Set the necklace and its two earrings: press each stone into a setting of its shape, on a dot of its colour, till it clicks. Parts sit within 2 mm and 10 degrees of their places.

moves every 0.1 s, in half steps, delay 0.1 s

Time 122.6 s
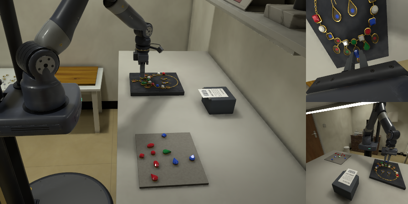C531 R492643541499600500510500401015e449524499

R498522499
R498520499
R498512499
R498508499
R499506497
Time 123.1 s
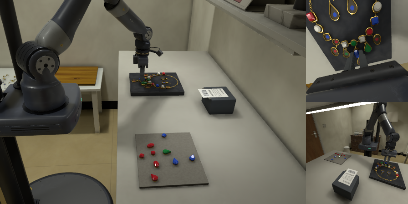C531 R492648541499600500510500401015e451526501

R499504497
R499504497
R498506499
R498512499
R499518497
R499520497
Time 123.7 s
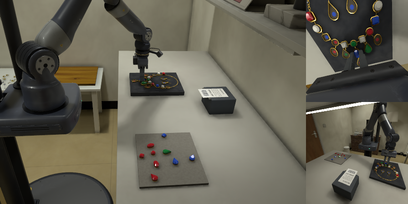C531 R492649541500600500510500401015e451527501

R499514497
R499506497
R498500499
R498494499
hold
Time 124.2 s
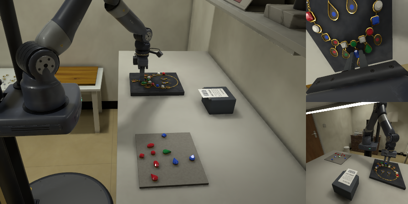C531 R492649541500600500510500401015e451527501

hold
R499496497
R499498497
hold
hold
R498498499500500500510
R498498499500500500508
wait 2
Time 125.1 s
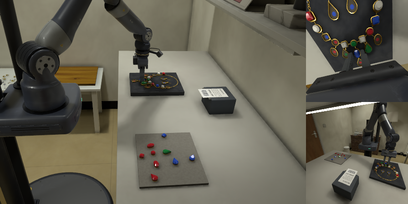C531 R492649541500600500510500401023e451527501

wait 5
R499486497
R500474496500502500500
R502468490
R503470477500504500500
R508474454500510500500
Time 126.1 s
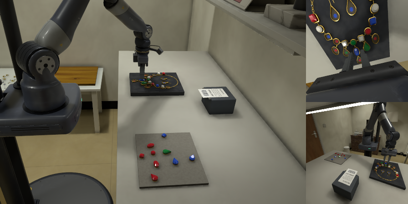C531 R492644541499600500509500400023e449525499

R514480428500516500500
R521486401500520500500
R526492383500524500500
R528496375500526500500
R528498375498526499500
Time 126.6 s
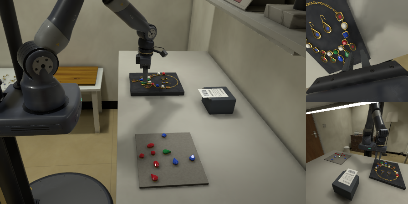C531 R497640519499600500493500400023e450518487

R527498373498526499500
R526498374500526500500
R528498373500528500500
R528500375497526501500
R528500375497526501500
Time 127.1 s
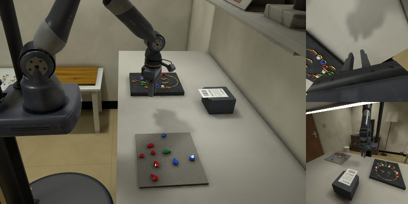C531 R505639485499600501468501405023e453515469

R527500373498526499500
R526506374498526499500
R527516377498526499500
R526528390498524499500
R520534411500520500500
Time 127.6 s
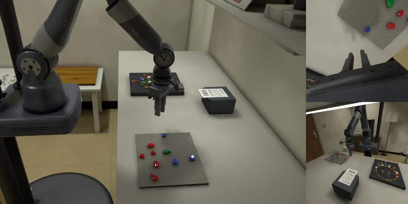C531 R512641451499600500446500416023e458517453

R513532438500514500500
R509524463498506499500
R502514484498502499500
R500504496
hold
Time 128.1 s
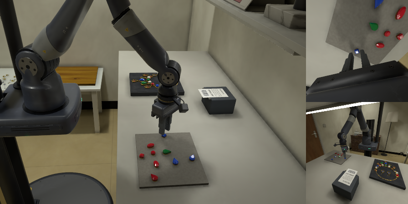C531 R516649436499600501437500422023e464523445

hold
hold
hold
R498498504
hold
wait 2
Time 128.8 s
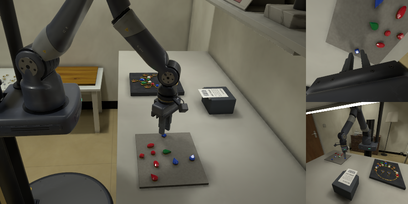C531 R516648436499600500437500423023e464523445

R498514499
R498526499501500498500
R500522500
R500512500
hold
